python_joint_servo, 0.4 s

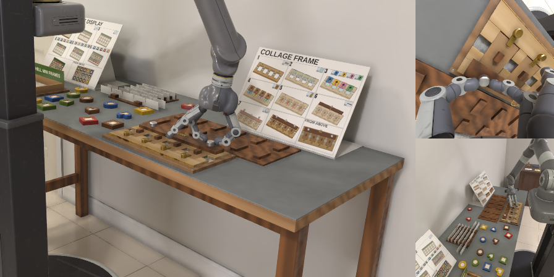R joints 83 64 22 97 -48 39 -160, 268 -462 38, -4 11 -99, -37 92 12, 19, tips 0 -23 157, 30 117 163, 0 19 159, -30 116 164. Torso joints 923. Base. Camera -1017 -1186 539, 82 47 -32, 51 -86 6
arm.servo_j([1.457, 1.113, 0.384, 1.700, -0.840, 0.685, -2.792])
arm.gripper.move(0.019)
arm.move_thumb(0.000, -0.023, 0.157)
arm.move_index(0.030, 0.117, 0.163)
arm.move_middle(0.000, 0.019, 0.159)
arm.move_ring(-0.030, 0.116, 0.164)
torso.move(0.923)
base.move(0.000, 0.000, 0.000)

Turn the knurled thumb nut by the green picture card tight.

arm.servo_j([1.436, 1.080, 0.297, 1.741, -0.549, 0.536, -2.145])
arm.gripper.move(0.004)
arm.move_thumb(0.000, -0.022, 0.156)
arm.move_index(0.030, 0.107, 0.170)
arm.move_middle(0.000, 0.017, 0.158)
arm.move_ring(-0.030, 0.107, 0.170)
